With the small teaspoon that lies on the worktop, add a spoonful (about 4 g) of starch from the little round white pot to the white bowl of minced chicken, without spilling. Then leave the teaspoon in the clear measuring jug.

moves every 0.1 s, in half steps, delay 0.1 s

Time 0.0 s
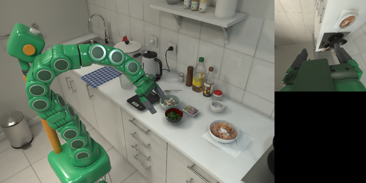C536 R514670457556576469553495584094e412605464

hold
R500502506500502500500
R504508516502506499493
R509516532506514500500e523500534
R512526551509524498494e538500557
R516534567511530499500e546504580
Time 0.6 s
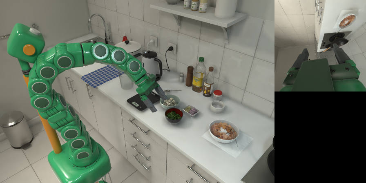C536 R515673462554577467560493580081e414605468

R519538576511532497493
R520538581513534498500
R520540581513534498494
R519540578513534498500
R519544578513536498493
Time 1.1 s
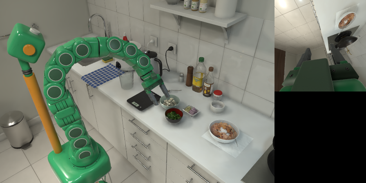C536 R520683482544580459581484556068e427608492

R518540580515536498500
R520540581515534498494
R519542578513534498500
R518540580513534498494
R518540580515534498500
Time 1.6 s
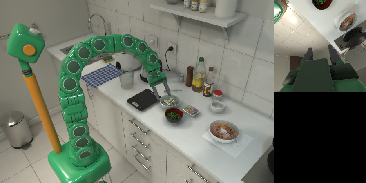C536 R525694504532584456594477524049e441614513

R519542578515534498494
R520540581513534498500
R519540578513536498497
R521540579515536498500
R521540579515536498500
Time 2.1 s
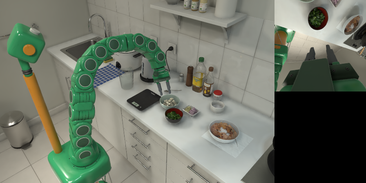C536 R530706529518589459595474486040e459624531

R520540581515534498500
R520540581515534498495
R520540581515536498500
R521540579513536498500
R522540581514534496500
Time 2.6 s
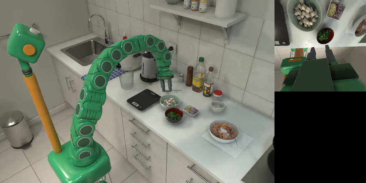C536 R534716549508593465586476456035e472632539

R521540579515536498496
R522538581515536498500
R524538582516536496500
R524538582516536496500
R523538579513536498496
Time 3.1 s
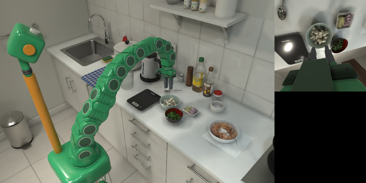C536 R539727572501597475566481428031e487644546

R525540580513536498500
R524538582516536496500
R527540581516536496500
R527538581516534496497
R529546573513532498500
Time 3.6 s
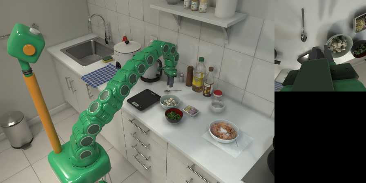C536 R545739596496599488536491407024e502663556

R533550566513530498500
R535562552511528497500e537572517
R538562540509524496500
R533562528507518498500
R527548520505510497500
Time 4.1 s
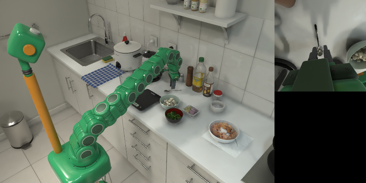C536 R552753610495600497515498401024e510680561

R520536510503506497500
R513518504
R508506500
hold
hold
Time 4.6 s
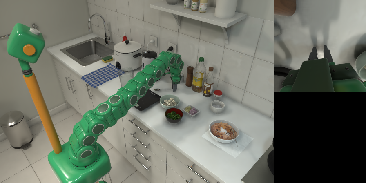C536 R555760612497600499511500401024e513688563

hold
hold
R498498499501500502500
R493494502503500505500
R484488504505500512500e504494499
R469484508508500521500e507492498
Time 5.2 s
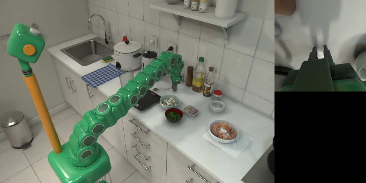C536 R555759612495600500511501401024e513688563

R453482511513500529500
R442486514513500533500
R437490515513498533500
R442498514512498531500
R446504514511500528500
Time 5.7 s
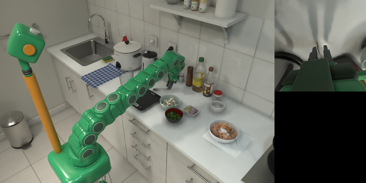C536 R543755615471595511509514401024e516686560

R466506509509500519500
R484506504505500510500
R493504502501500504500
hold
hold
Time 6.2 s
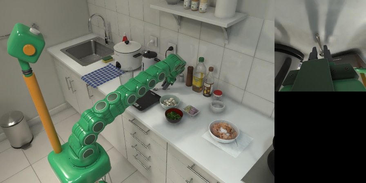C536 R534757617457589516507521402024e518688558

hold
R500500500
R498504499498500499500
R496508501
R498510501498500501500
R500510500
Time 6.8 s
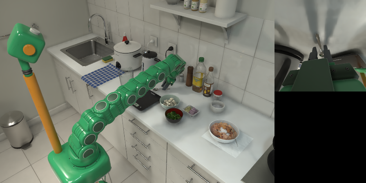C536 R534758618457589515507520402024e518690559

R500512500
R500512500
R500500500
hold
hold
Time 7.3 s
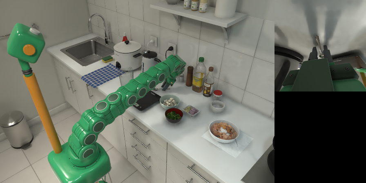C536 R534759618456589514507519402024e518691560

hold
hold
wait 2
R500502500500500500476
hold
hold
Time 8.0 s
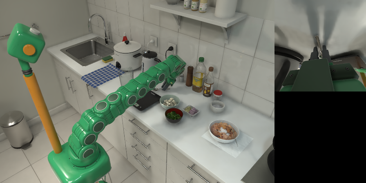C536 R534759618456589514507519402010e518691560

hold
hold
hold
R499492498501502498500
R499480498501504498500
R502462494499510496500
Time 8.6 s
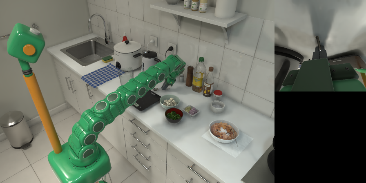C536 R534758617457589515506519402006e518690559

R505448489496518491500
R517446476496526486500
R534452462496530484500
R553466447496532484500
R566474436496534484500
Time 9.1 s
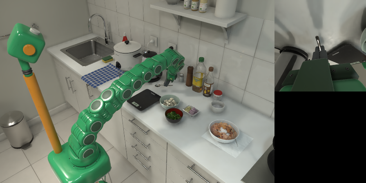C536 R539747611470593520487517402006e512672553

R574482432496534484500
R572482431496534484500
R569482435494534484500
R569482435495534482500
R568484437495532482500
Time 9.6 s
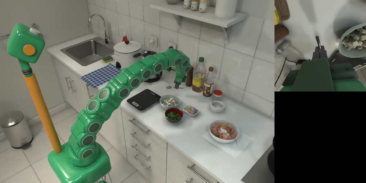C536 R558741593491597523459517410006e512661540

R566484436494532484500
R566482438496534484500
R564482437497534482500
R566482438495534482500
R563484441494534484500
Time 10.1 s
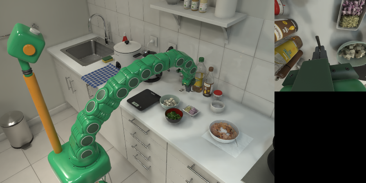C536 R578737575514597518435523428006e513655530

R561486441496534484500
R562486443497532482500
R562488443495532482500
R560488444494534484500
R560488444496534484500
